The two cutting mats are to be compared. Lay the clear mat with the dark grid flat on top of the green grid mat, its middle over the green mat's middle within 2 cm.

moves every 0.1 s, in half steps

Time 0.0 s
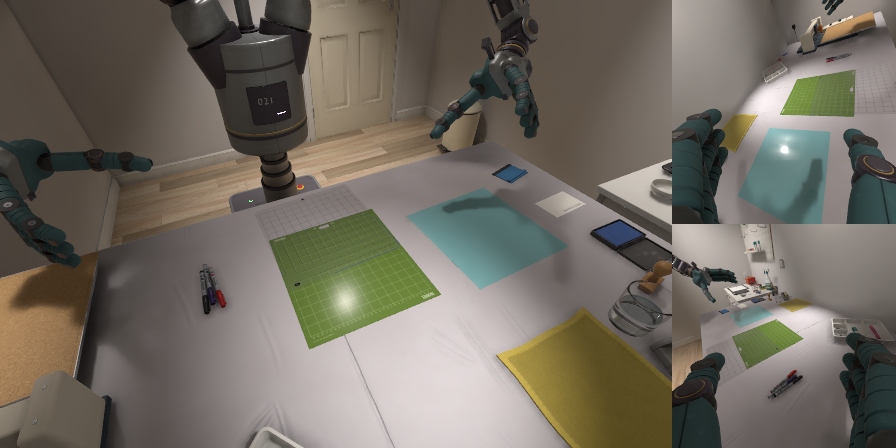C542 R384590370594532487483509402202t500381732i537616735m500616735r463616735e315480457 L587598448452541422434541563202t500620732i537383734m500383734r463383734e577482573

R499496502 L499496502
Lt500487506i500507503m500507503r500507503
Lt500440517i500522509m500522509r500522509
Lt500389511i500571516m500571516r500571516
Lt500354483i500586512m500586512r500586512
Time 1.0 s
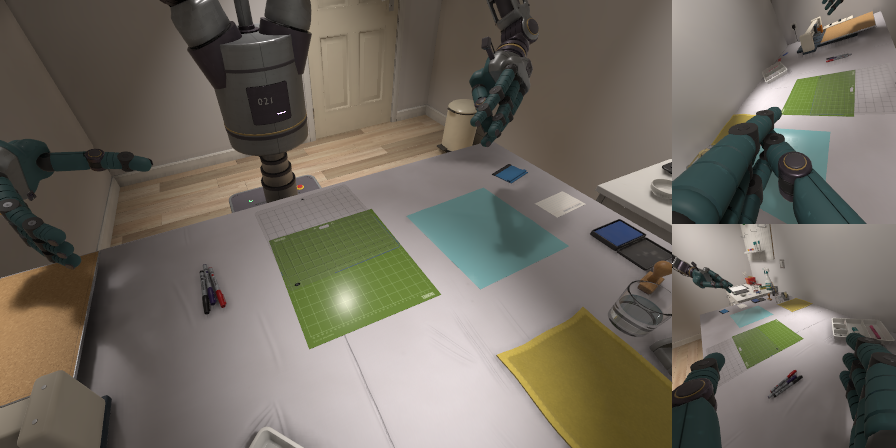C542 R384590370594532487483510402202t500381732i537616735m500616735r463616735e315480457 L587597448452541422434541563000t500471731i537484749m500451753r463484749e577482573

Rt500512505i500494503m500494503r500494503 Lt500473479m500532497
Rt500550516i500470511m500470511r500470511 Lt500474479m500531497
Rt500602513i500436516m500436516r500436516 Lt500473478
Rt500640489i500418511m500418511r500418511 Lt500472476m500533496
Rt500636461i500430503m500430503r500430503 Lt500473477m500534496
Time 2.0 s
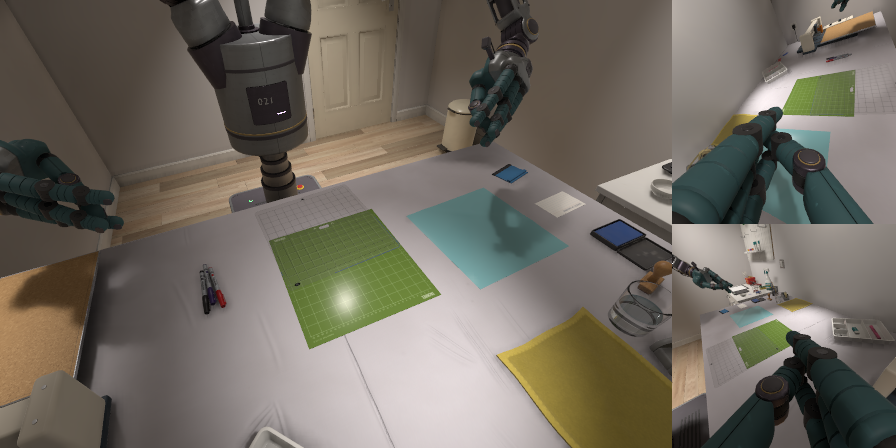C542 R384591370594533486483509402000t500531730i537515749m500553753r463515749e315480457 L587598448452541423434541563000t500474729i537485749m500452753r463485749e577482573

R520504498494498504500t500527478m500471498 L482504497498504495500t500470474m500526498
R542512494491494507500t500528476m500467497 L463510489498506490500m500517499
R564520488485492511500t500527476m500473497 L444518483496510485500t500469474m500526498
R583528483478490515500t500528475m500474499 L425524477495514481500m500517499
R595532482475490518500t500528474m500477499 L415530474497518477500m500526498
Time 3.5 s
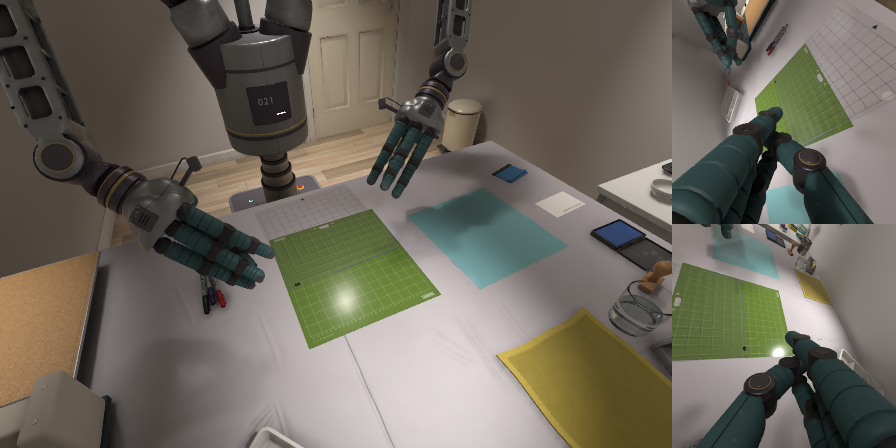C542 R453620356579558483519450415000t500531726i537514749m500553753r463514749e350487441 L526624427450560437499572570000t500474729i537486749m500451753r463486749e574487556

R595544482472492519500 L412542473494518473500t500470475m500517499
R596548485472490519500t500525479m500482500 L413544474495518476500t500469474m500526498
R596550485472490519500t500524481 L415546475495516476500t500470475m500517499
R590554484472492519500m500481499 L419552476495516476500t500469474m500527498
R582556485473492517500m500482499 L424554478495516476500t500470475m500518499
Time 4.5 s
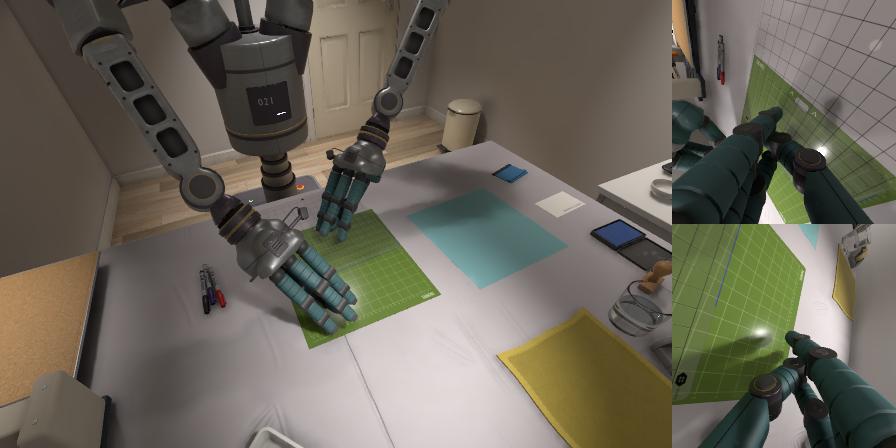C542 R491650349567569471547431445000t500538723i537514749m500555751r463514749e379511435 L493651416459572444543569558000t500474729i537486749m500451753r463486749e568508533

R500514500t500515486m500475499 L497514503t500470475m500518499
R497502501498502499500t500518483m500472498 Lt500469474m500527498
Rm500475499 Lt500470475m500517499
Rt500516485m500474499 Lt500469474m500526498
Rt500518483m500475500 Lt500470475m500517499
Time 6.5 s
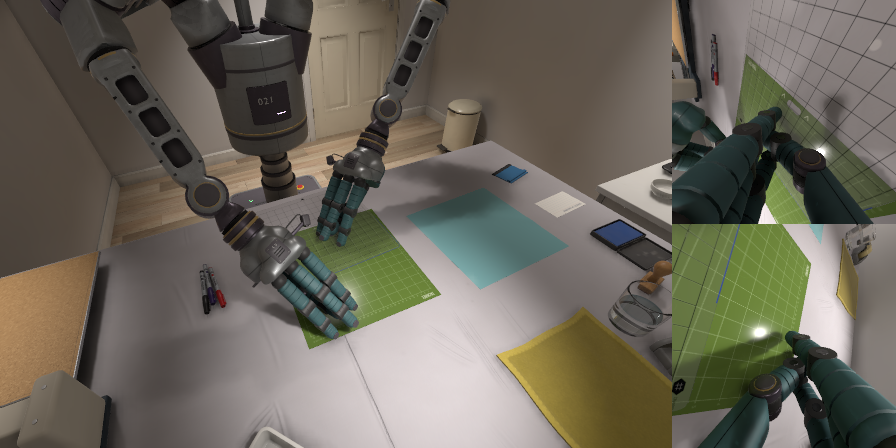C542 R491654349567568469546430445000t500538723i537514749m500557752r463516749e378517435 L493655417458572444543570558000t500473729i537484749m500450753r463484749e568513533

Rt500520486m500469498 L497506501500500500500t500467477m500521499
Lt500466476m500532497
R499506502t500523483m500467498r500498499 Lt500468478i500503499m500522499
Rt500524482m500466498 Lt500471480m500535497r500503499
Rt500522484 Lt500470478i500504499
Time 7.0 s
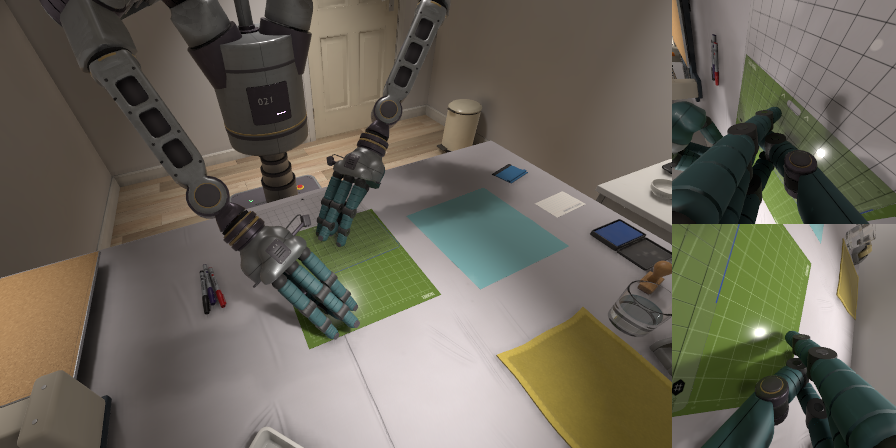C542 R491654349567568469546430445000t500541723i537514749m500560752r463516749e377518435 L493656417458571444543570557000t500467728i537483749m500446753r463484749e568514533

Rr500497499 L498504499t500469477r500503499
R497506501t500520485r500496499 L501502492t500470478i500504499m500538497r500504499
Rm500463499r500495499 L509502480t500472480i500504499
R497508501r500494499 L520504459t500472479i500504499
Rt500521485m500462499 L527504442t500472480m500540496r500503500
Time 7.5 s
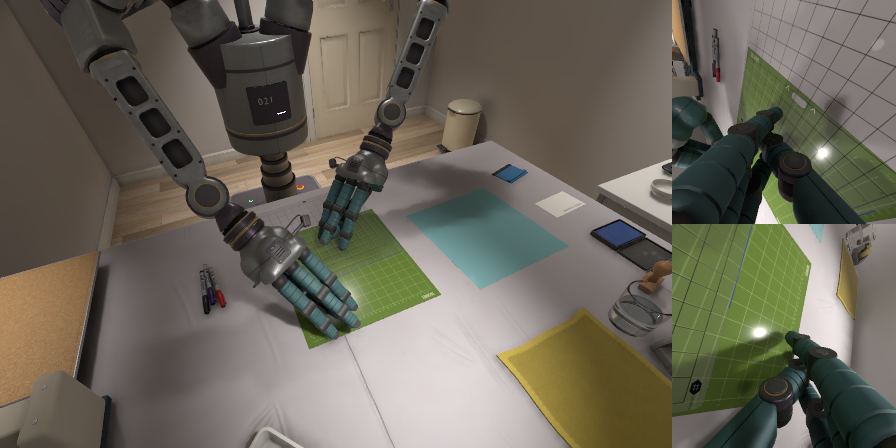C542 R491654349567568469546430446000t500542724i537514749m500564752r463516749e378518435 L495656411457571444542570557000t500465728i537485748m500444753r463485748e566514530

Rm500464499 L533502434502500496500t500473481
R497510501t500519486m500465500 L534502430t500474482i500503500
Rm500461499r500494499 L535502428502500496500t500479485
Rt500517487m500459499 L534502430m500539498
Rm500458500 L532502431m500544497
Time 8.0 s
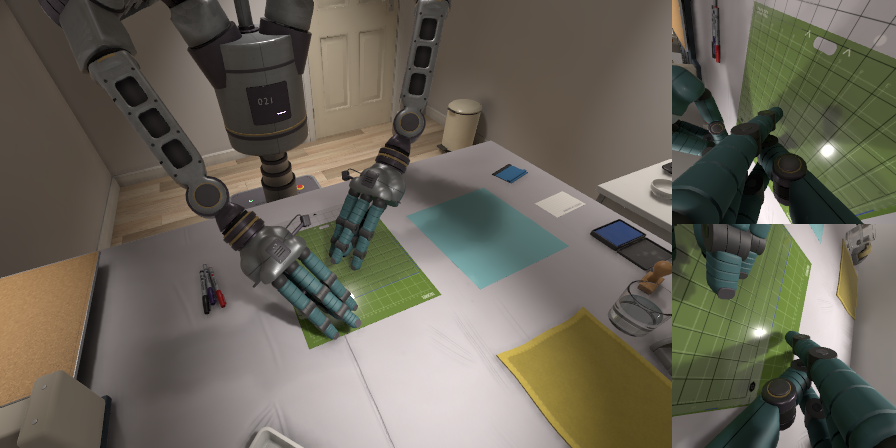C542 R491654349567568469546430446000t500541725i537514749m500569751r463516749e377518435 L504656394456571445543570557000t500461726i537486749m500440752r463485749e556511516

R500508500m500459500r500493499 L530502435500498496500m500539498
Rt500520485 L528502440m500544497
L523502451t500479485m500536498
Rr500497499 L517502466m500543497
R497510501t500519486 L512502477499498497500i500501500
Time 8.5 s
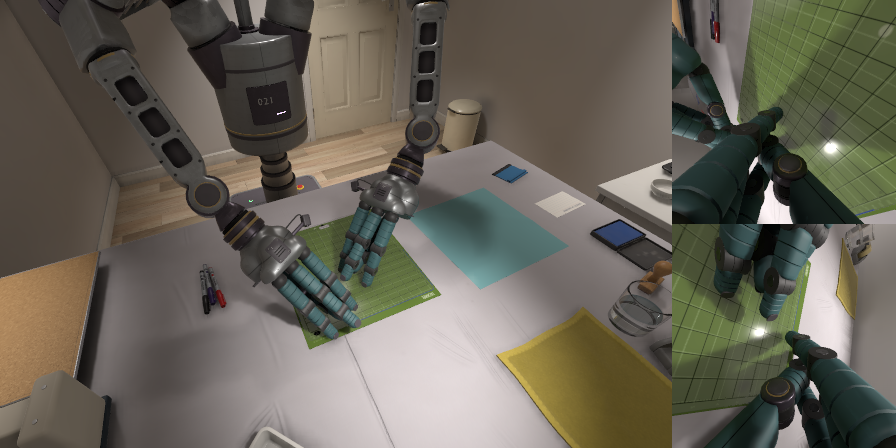C542 R491654348567568469546430446000t500540725i537514749m500568752r463515749e377518435 L509656382456572446544570556000t500462726i537486749m500441752r463486749e548514507

R497508501r500498499 Lt500480486
Rr500495499 Lm500543497
Rr500494498 Lr500502499
R499508502r500493498 Li500501499
R499506502 L501500498
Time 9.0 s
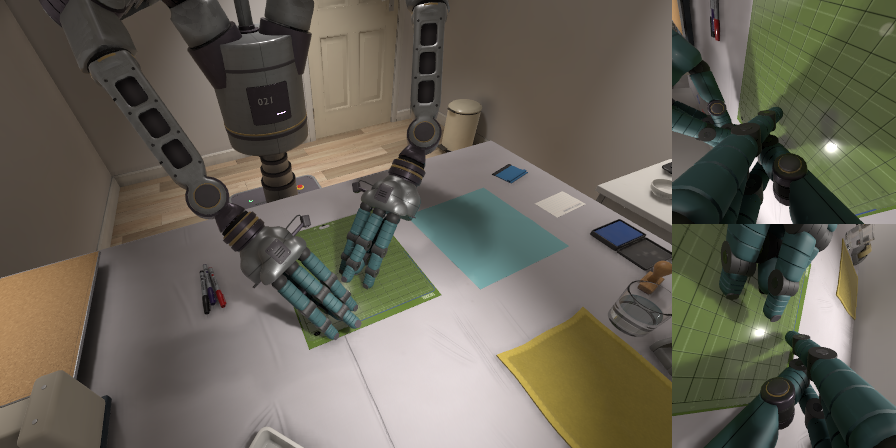C542 R491654348567568469546430446000t500540725i537514749m500568752r463515749e377518435 L510656381456571446544570556000t500462726i537486749m500441752r463486748e547514507

R497494503 L501490498r500501500
R495480502 L502474501
R489454504r500493498 L503448508
R482430507r500498500 L507428518i500499501r500499500
R468420508r500504501 L515420530t500480485
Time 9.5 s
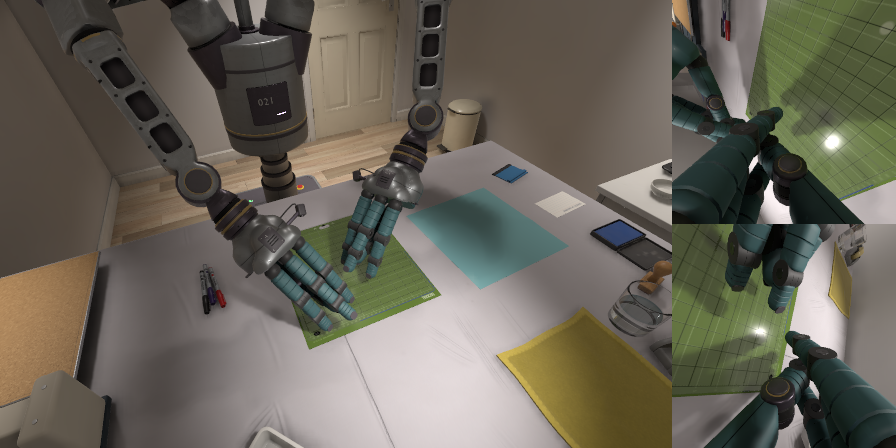C542 R488644349566568469546430445000t500540725i537514749m500568752r463510748e374510435 L511645382458572445544570556000t500462726i537485749m500441752r463487748e549505509

R459424510t500518487r500505501 L521424537t500481485m500542498
R450434509m500462499 L528434542t500481484
R446444509t500517488m500463498 L530444546t500479482m500540498
R453460508 L524460541t500475478m500541497
R466472507t500516489m500465497 L516474529t500474477m500536497
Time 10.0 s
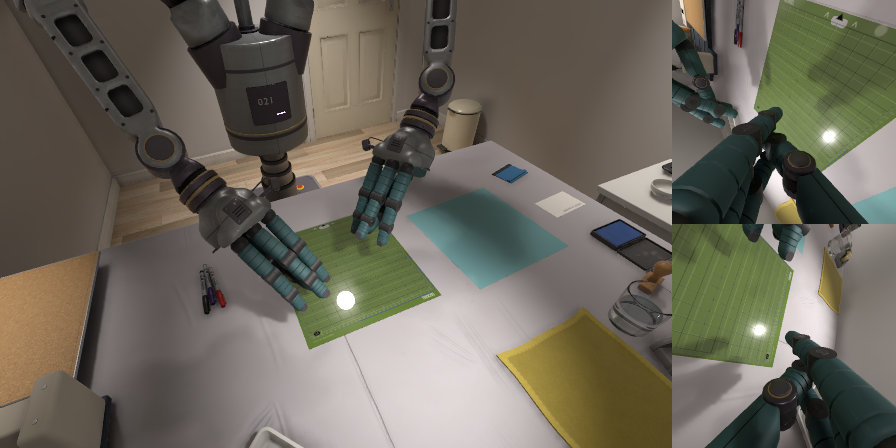C542 R476630351566568469546430445000t500544723i537514749m500563751r463514748e363494437 L518631393458572445544570557000t500469729i537485749m500445753r463486748e555490520

R482488506m500464496 L507488514t500472475m500535498
Rt500511491m500464497 Lt500472475m500533498
Rt500510491m500463497 L499498502t500473476m500531498
Rt500510490m500463498 Lt500475477m500530498
Rt500513487m500466499 Lt500472474m500529498
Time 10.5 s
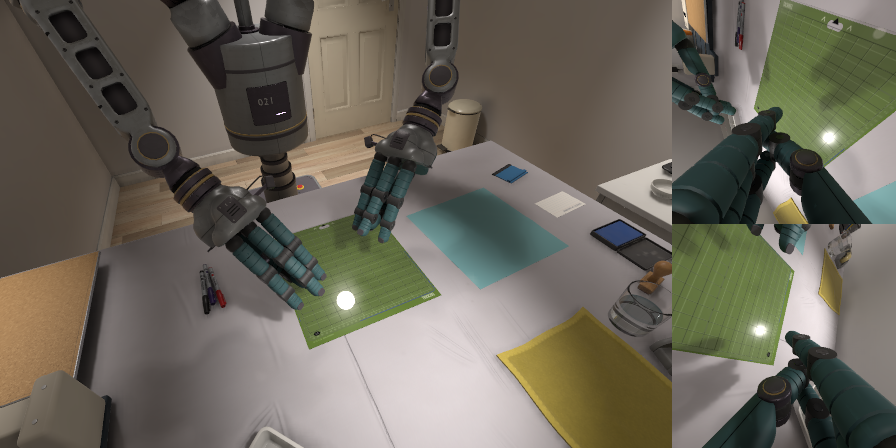C542 R475629351567568470546431445000t500542723i537514749m500559751r463514748e362492438 L519630394457572445544570557000t500472729i537485749m500449753r463486748e556489521

Rt500513486m500465498 Lt500470472
R498496504t500515485m500470499 Lt500474477
Rt500517483m500470499 L498496504t500471475m500518499
Rt500519481m500472499 Lt500469474m500526498
Rt500516483m500474500 Lt500470475m500518499
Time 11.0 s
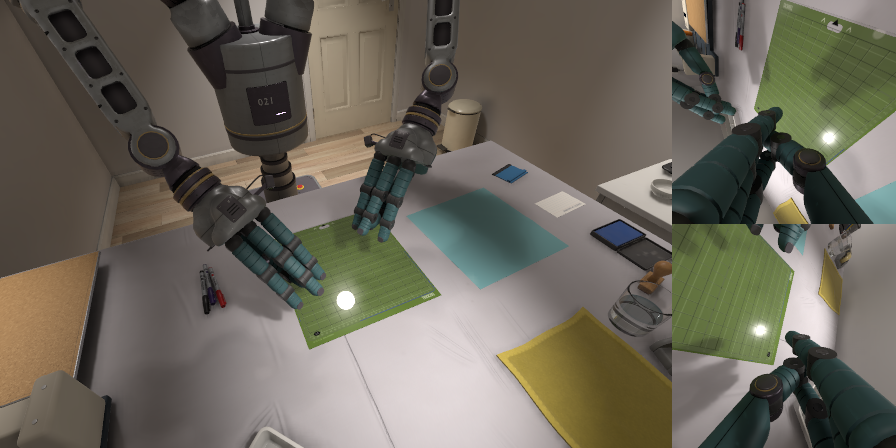C542 R475629351566568470546431445000t500538723i537514749m500556752r463514748e362492438 L518630394457572445544570556000t500473728i537485749m500450753r463486748e556488521

Rt500514485m500475500 Lm500526498
Rt500518483m500475500 Lt500469474m500519499
Rt500517485m500477500 Lt500470475m500526498
Rt500521482m500479499 Lm500519499
Rm500478499 Lt500469474m500526498
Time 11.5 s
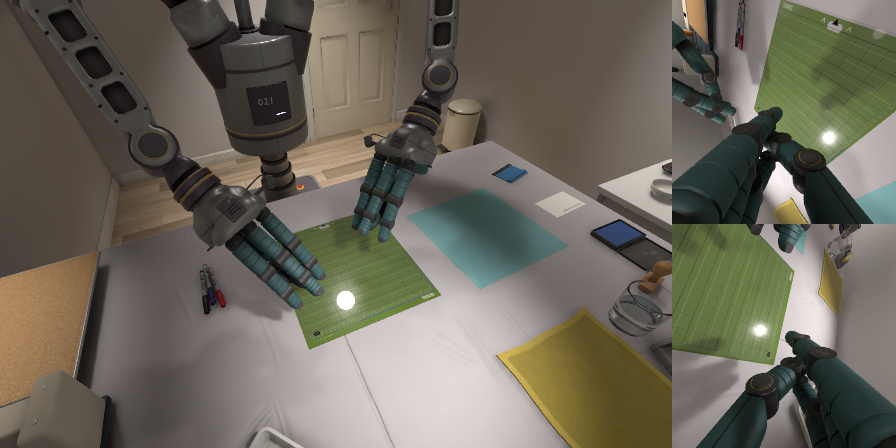C542 R475629351566568470546431445000t500534724i537514749m500556752r463514748e362492438 L518630394457572445544570557000t500473728i537485749m500450753r463486748e556488521

Rt500519485 Lt500471475m500519499
Rt500519484m500477498 Lt500470475m500526498
Rt500520484m500478498 Lt500469474m500518499
Rt500518486m500477498 Lt500471475m500526498
Rt500520483 Lm500519499
Lt500470474m500526498
Rt500516486m500476499 Lt500471475m500519499
Rt500519483m500476500 Lt500470475m500526498
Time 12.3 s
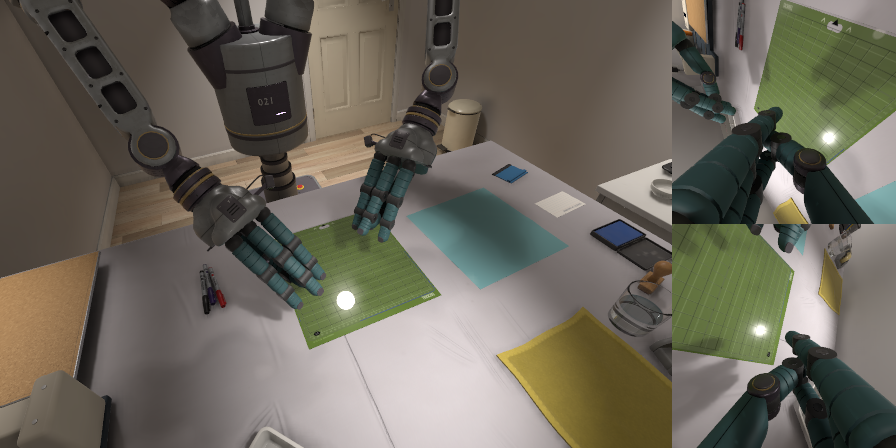C542 R475629351566568470546431445000t500537723i537514749m500555751r463514748e362492438 L518630394457572445544570557000t500473728i537485749m500450753r463486748e556488521

Rt500522480 Lt500470474m500519499
Rt500517484 Lt500471475m500526498
Rt500519484m500477499 Lm500519499
Rt500516486 Lt500470475m500526498
Rt500518485m500476498 Lt500470474m500518499
Rt500523481m500476498 Lm500526498
Rt500517487m500476497 Lm500519499
Rt500519484m500476498 Lm500526498
Rm500474499 Lm500519499
Rt500514487m500473499 Lm500526498
Rt500517484m500473499 Lm500518499
Rt500521480m500475500 Lm500526498
Rt500516485 Lm500519499
Rt500521481 Lm500526498
Rt500517485m500475499 Lm500519499
Rt500519485m500476499 Lm500526498
Rt500522481m500476498 Lm500518499
Rt500517487m500476498 Lm500526498
done
